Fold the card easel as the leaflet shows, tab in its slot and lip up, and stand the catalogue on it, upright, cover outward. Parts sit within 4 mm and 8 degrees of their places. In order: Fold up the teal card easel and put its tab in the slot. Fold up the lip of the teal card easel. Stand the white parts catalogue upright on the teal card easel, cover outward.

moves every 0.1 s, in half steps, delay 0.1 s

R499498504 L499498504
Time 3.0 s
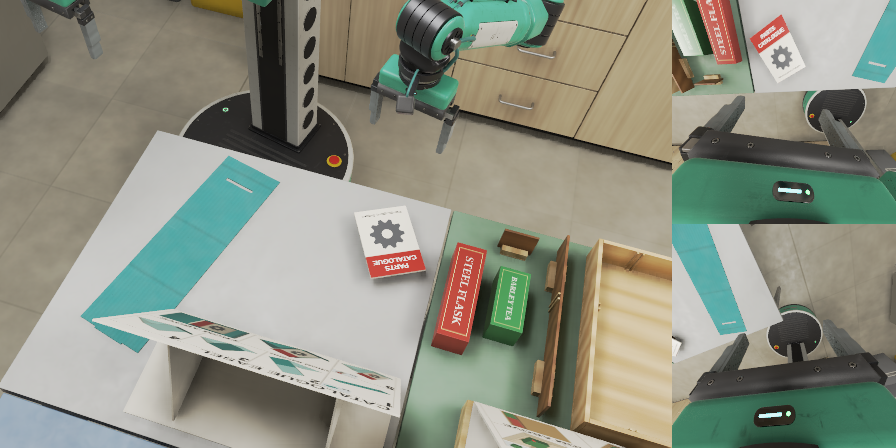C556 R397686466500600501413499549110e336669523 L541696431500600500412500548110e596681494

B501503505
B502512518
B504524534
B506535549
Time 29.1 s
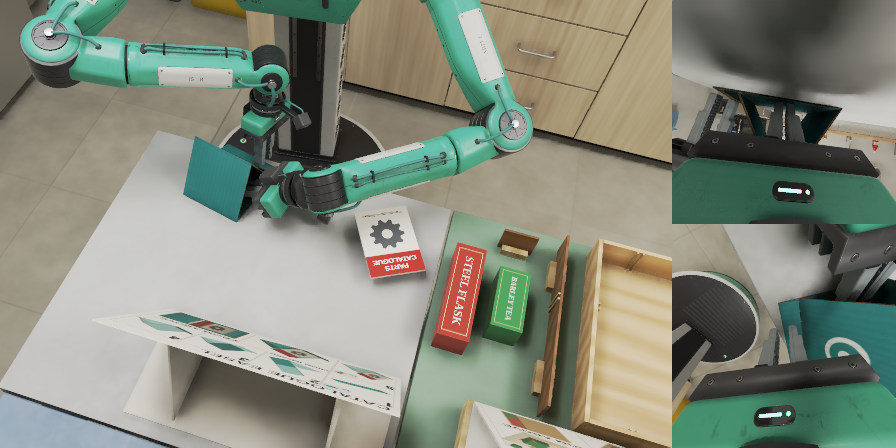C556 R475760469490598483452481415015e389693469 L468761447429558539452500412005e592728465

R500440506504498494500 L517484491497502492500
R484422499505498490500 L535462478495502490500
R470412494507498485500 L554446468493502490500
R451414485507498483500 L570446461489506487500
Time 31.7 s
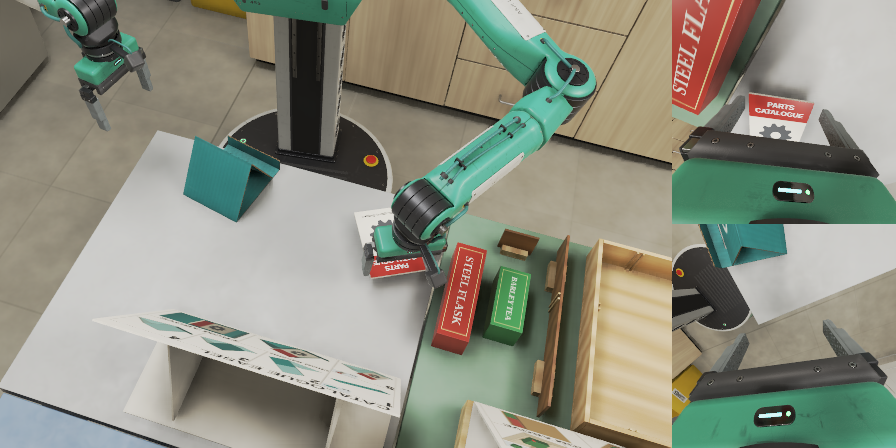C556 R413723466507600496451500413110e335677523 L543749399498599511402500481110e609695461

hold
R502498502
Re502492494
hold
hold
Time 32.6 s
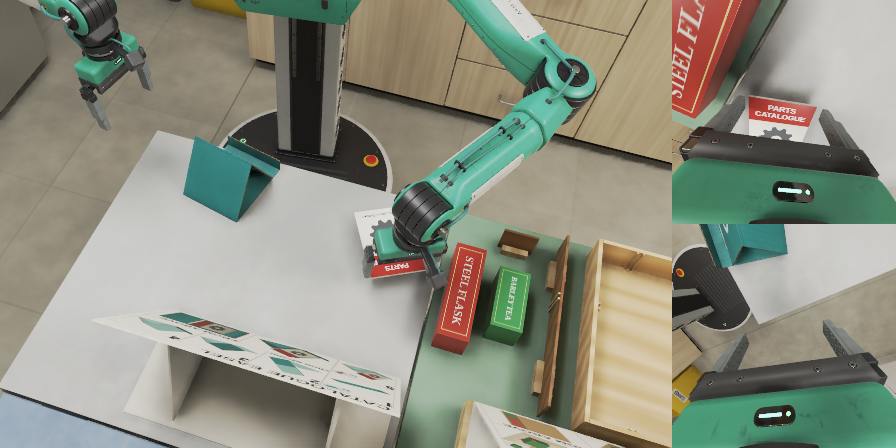C556 R413723466507600496451500413110e335676523 L544753399498599510402500480110e609696462

L500516502
hold
hold
R500498502 L500498502500498502483
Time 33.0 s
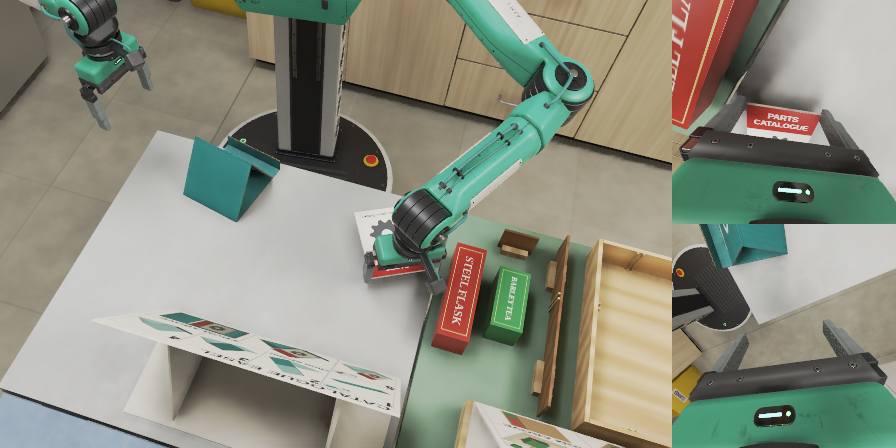C556 R413723466507600496451500413110e335676523 L544757399498599510402500480110e609697462

hold
L500498502500500500500
hold
L500496502
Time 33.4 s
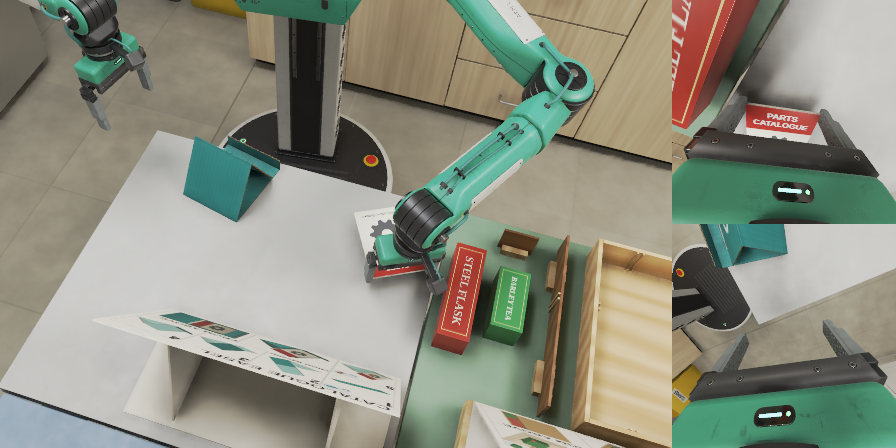C556 R413723466507600496451500413110e335676523 L544756399498599510402500479104e609698462

L500480502
L500460502
L502450502
L502454502
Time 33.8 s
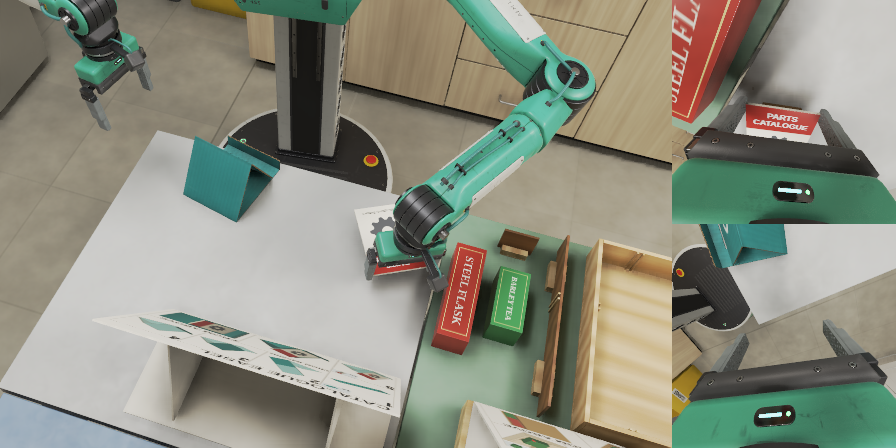C556 R413723466507600496451500413110e335676523 L544751399498599510402500479104e610695462

L500470502
hold
hold
L479492515492510503500
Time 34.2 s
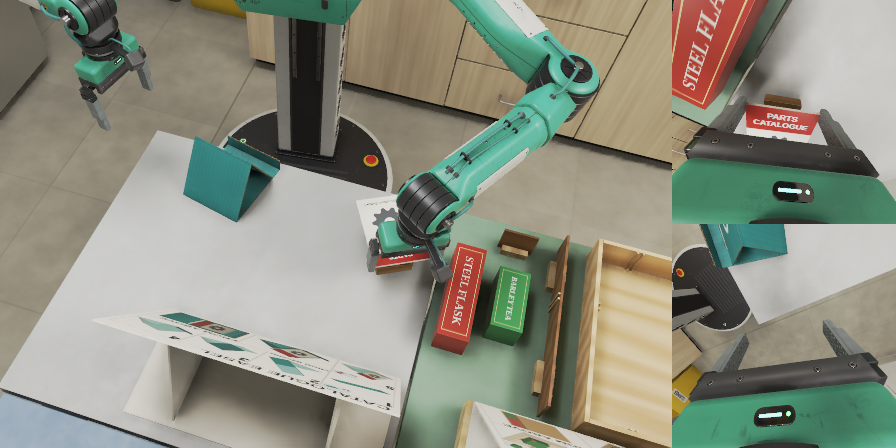C556 R413723466507600496451500413110e335676523 L544746399498599510402500479104e610694462

L456484531482520503500e506494504
L435476545474528504500e506494504
L421470551470536506500e504496502
L412468556468540508500e496498496
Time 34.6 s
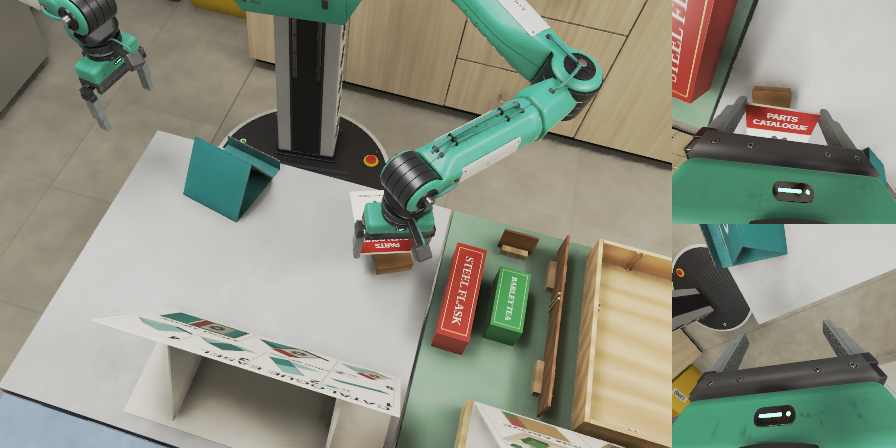C556 R413723466507600496451500413110e335676523 L534743406496600496400496496104e612693463

L410468558466540508500e489500493
L410468558466540508500e483502489
L410468558466540506500e481504485
L408468558468538508500e471504480
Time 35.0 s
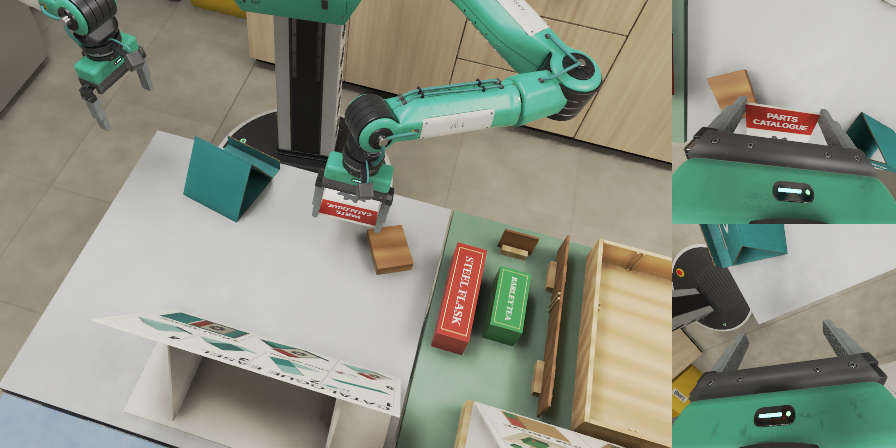C556 R413723466507600496451500413110e335676523 L514737418486596474404494527104e609693461

L410468560468534508500e462504476
L414470556471526510500
L417472554473516512500
L419474552475508512500
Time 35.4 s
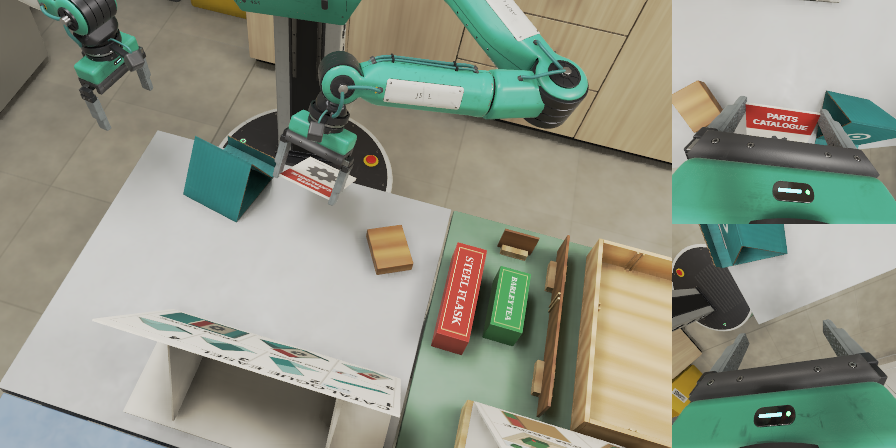C556 R413723466507600496451500413110e335676523 L495731430473586457413498549104e600695455

L421474551475502514500
L423474549475500514500e422516469
L423472549475500514500e416514470
L423474549477500514500e410514472
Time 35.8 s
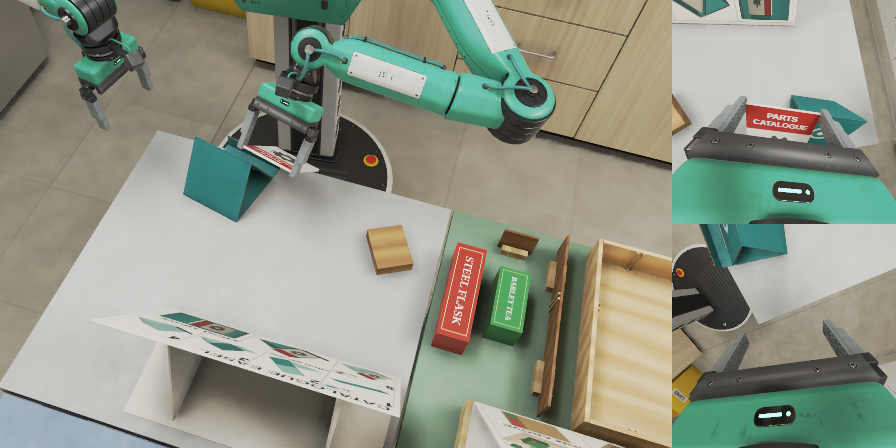C556 R413723466507600496451500413110e335676523 L477725440465573442414499551104e583698449

L427480547479500513500e408516478
L436496538481500511500
L450514525487500509500
L471530512492500505500
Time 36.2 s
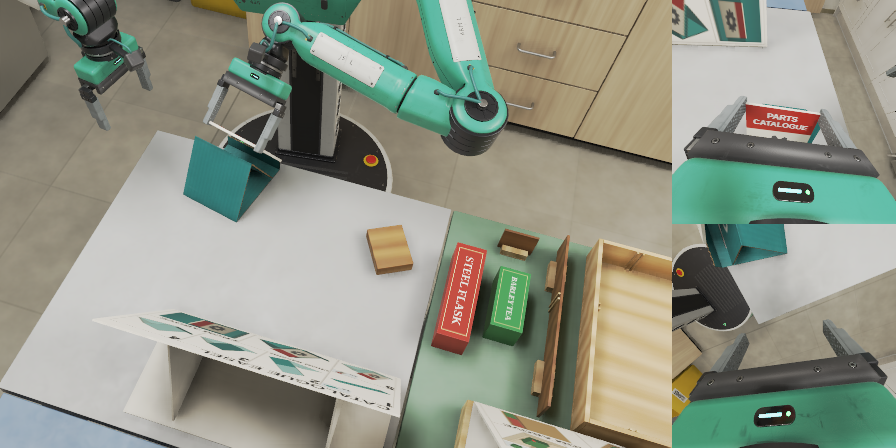C556 R413723466508600496451500413110e335676523 L462723449458560432414499552104e566703446

L488534501496500502500
L498522498
hold
hold
